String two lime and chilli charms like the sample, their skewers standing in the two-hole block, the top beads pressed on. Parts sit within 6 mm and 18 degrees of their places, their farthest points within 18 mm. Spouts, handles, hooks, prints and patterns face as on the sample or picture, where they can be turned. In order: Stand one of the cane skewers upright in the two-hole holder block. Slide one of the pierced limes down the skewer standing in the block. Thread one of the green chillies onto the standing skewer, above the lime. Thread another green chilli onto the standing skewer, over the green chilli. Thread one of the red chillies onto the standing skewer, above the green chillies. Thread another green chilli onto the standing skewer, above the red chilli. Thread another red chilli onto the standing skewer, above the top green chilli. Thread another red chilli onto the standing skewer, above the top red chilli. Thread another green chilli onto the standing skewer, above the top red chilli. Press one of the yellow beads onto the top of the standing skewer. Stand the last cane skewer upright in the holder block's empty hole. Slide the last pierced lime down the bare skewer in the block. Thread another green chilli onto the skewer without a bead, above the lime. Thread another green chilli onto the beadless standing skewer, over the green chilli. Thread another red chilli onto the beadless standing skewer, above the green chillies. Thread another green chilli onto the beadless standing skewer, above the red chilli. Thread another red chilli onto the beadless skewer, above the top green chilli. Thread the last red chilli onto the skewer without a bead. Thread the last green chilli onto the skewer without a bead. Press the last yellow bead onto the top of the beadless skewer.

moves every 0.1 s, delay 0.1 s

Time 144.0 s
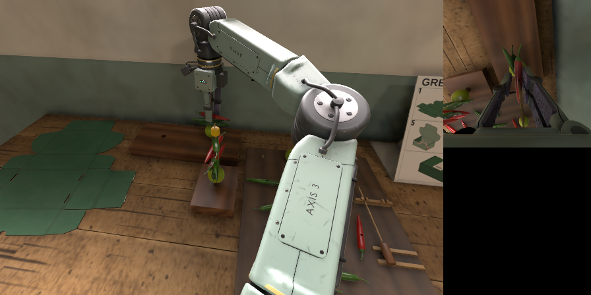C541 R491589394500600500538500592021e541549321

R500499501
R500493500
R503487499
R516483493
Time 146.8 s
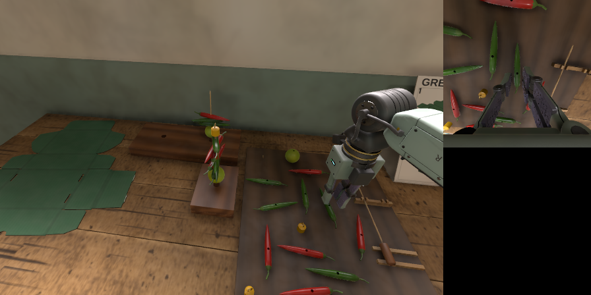C541 R568610331500600501600500501021e588554243

hold
R500503500
R500508500499500500500
R500513499
R500516500
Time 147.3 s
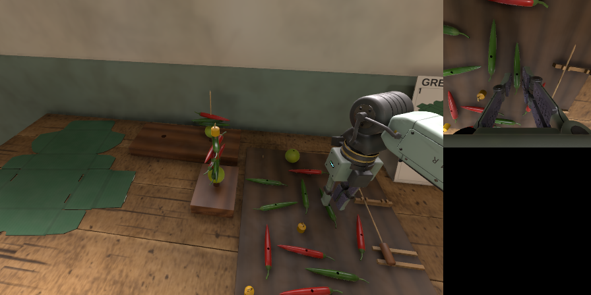C541 R568613331500600500600500501021e588554243

R500513500
R500508500
R500504500
hold
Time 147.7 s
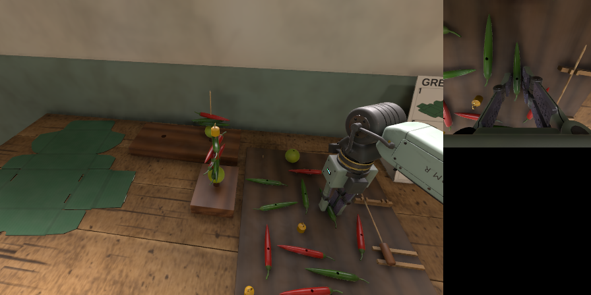C541 R568618331500600500600500501021e589557243

hold
R500500500500500500488
hold
hold
hold
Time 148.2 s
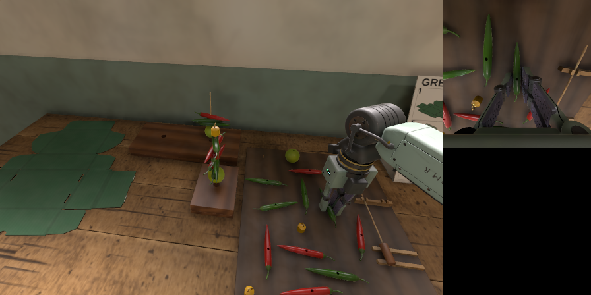C541 R568618331500600500600500501016e589557243

hold
hold
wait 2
R500493500
R499485500
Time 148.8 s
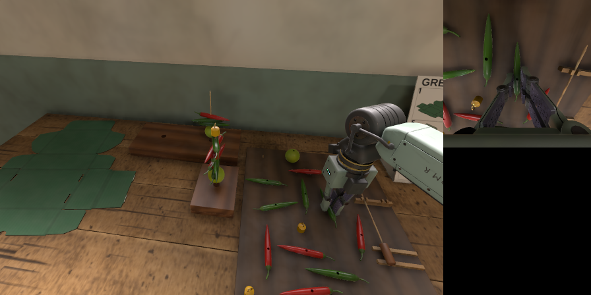C541 R568617331500600499600500501012e589557243

R498474501
R496464504500499499500
R488462511500492500500
R480465518500484500500
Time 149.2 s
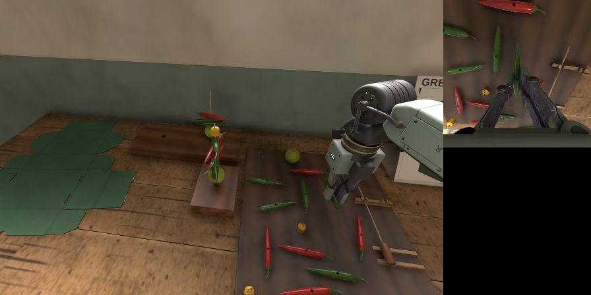C541 R567605332501600500600499503012e587552244

R474472524500479500500
R469475528500476500500
R466478530500475500500
R465478531500475500500
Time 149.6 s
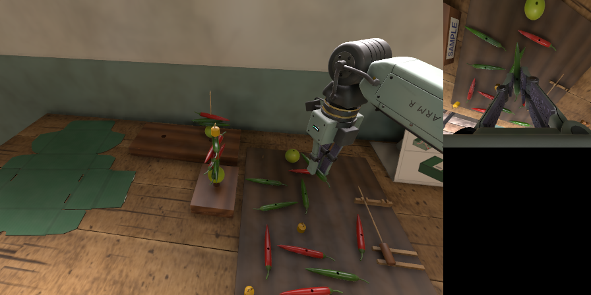C541 R555592343500600500594500535012e585547257

R466478531500475500500
R466478530501475500500
R465477530501475500500
R465477531501475500500
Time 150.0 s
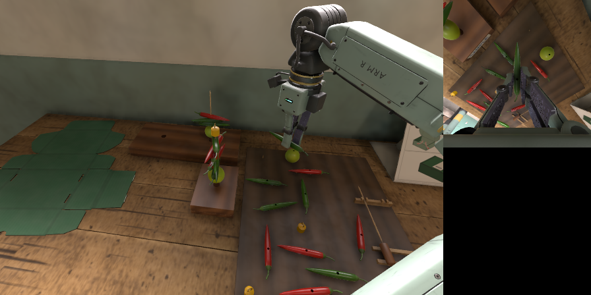C541 R540582357500600500574500568012e579544276

R465477531500475500500
R465478531500475500500
R466479530501475500500
R466478530501475500500
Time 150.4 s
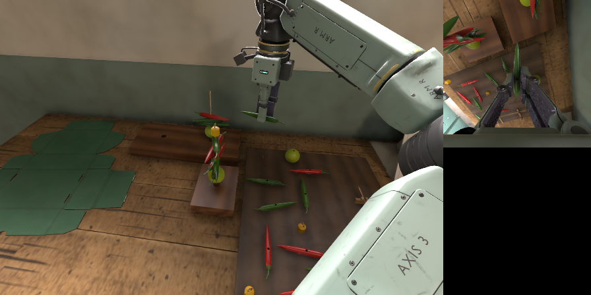C541 R524572370500600500543500590012e567541294

R466480531501475500500
R465483532501476500500
R466488531501481500500
R465491530501486500500
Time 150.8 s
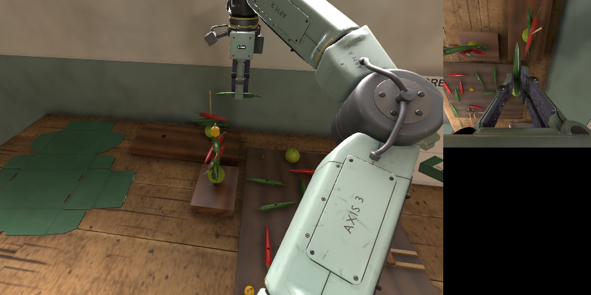C541 R509564384500600500507500600012e551539309

R468497529501493500500
R472500526
R480502519
R488503512
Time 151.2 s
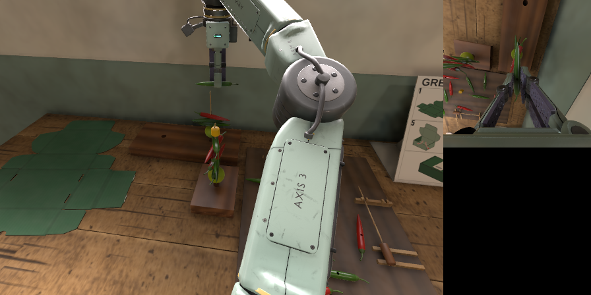C541 R496562396499600500498500600012e531539320

R495502506
hold
hold
hold
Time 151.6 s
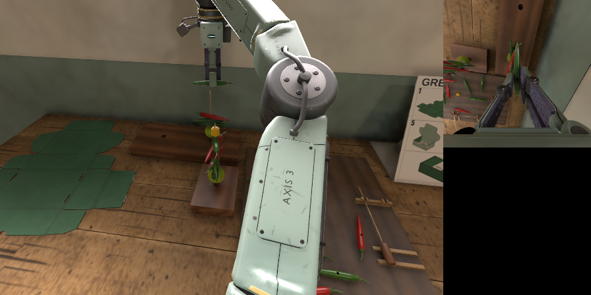C541 R493563398500600501498499600012e526539322

R498501495499500499500
R495501491
R495501491
R497502493
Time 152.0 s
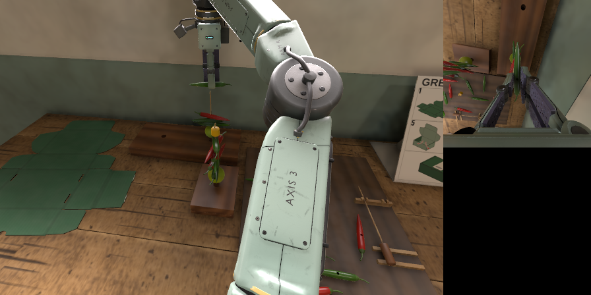C541 R492563395501600500498500600012e528539322

R498504496
R499504499
R500505500
R500507501
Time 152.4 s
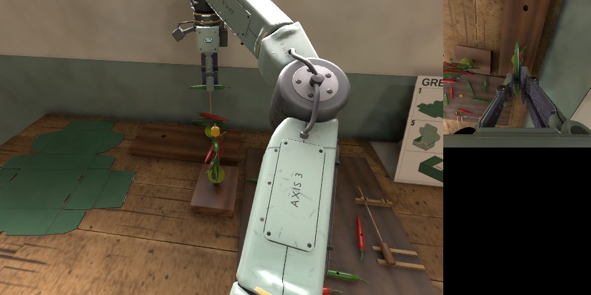C541 R491565394500600500498500600012e530540321

R500510501
R500513500
R500518500
R501523500
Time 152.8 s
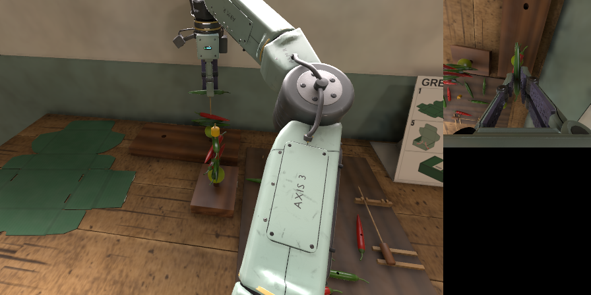C541 R491569394501600500498500600012e532541321

R500527500
R500529500
R500525501
R500521500
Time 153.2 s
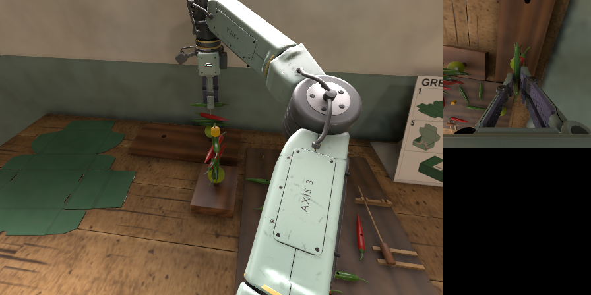C541 R491580394501600500498500600012e536546322

R500515500
R501509500
R501505500
hold
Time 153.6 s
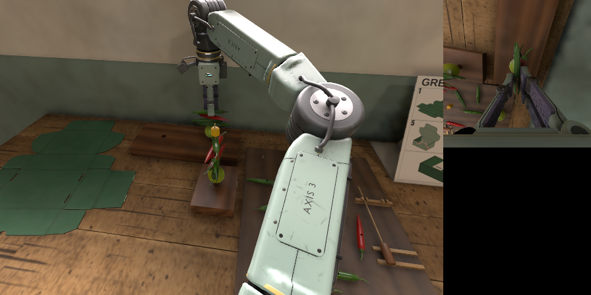C541 R491585394500600500498500600012e539549322

hold
hold
R500501501500500500510
R500501501500500500509
hold
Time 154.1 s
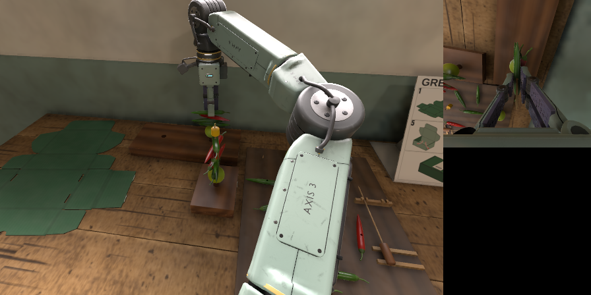C541 R492585394500600500498500600013e539549322

hold
R500496500
R500491500
R508486500
